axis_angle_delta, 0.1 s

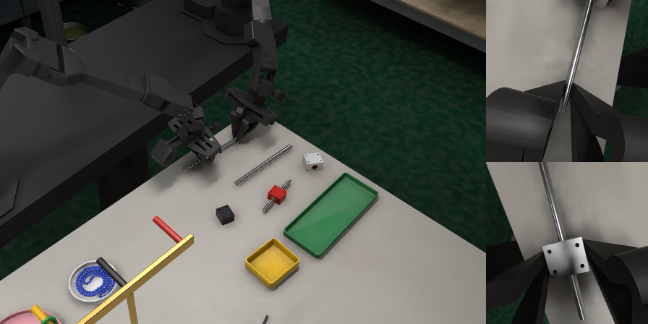R 352 -19 13, 6 28 -96, 99 -16 2, 33. L 370 94 16, -5 -38 -92, -99 14 0, 7. Camera 976 -759 989, -40 58 -71, 79 61 6

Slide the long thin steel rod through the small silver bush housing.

right position: 0.0 0.0 0.0; gripper: 2.3
left position: -0.3 -1.8 0.0; rotation: 0.69 0.65 0.32 0.1; gripper: 0.0
